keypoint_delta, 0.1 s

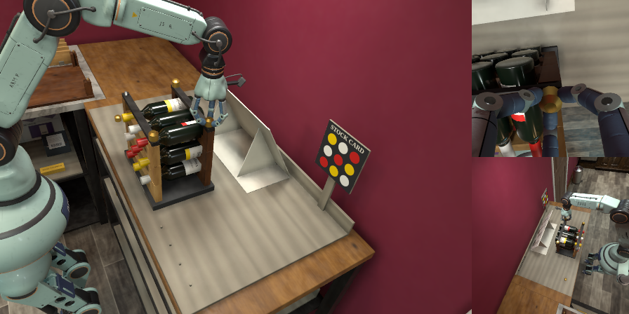R -17 570 824, 0 100 0, -10 0 -99, 19, tips 0 -18 144, 16 9 144, -15 9 144. Base. Camera 868, 7 65 76, 99 -11 0

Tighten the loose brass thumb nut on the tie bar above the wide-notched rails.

R501499499510500482491500519t500525485i467482473m532481473 B500500500
